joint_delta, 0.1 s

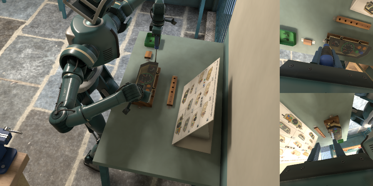R joints 75 75 -55 112 -53 82 -48, 383 -230 252, 0 67 -74, -100 1 0, 42. L joints 123 59 -99 133 -66 93 -99, 309 205 224, 2 1 -100, 15 -99 0, 29. Torso joints 380. Base. Camera 668 -1095 1256, -22 64 -74, 93 35 3

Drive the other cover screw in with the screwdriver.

R501499500499500501500500 L480504521499496504231471 B500500500
